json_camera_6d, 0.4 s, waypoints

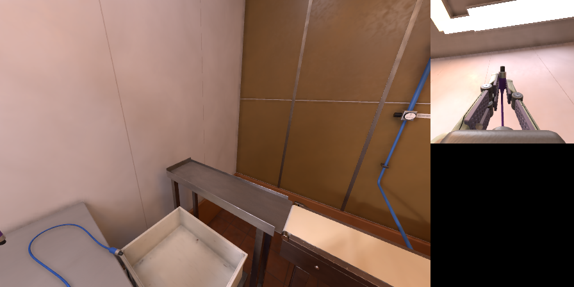R -404 -427 52, -35 -93 -10, 51 -28 82, 13. Base. Head -22 19. Camera 1354, 0 -94 -33
{"arm": {"position": [-0.404, -0.427, 0.052], "rotation": [0.788, -0.233, -0.570, 0.506, -0.281, 0.815], "gripper": 0.013}, "base": [0.000, 0.000, 0.000], "head": [-0.391, 0.338]}

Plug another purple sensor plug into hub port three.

{"arm": {"position": [-0.342, -0.408, 0.025], "rotation": [0.903, -0.286, -0.321, 0.252, -0.252, 0.934], "gripper": 0.000}, "base": [0.000, 0.000, 0.000], "head": [-0.391, 0.338]}
